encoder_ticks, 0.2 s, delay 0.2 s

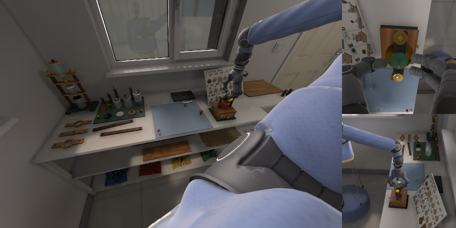R joints 16 127 -42 107 -59 28 -53, 388 -837 185, -1 2 -100, -86 52 2, 46, tips 0 -35 159, 15 33 160, -15 33 160. Torso joints 583. Base. Camera 116 -65 627, 57 -48 -66, -65 -76 0
2232,3489,1572,3271,1377,2367,1449,46,0,-35,159,15,33,160,-15,33,160,583,0,0,2048

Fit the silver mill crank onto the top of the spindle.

2228,3524,1630,3247,1325,2425,1532,46,0,-35,159,15,33,160,-15,34,160,583,0,0,2048
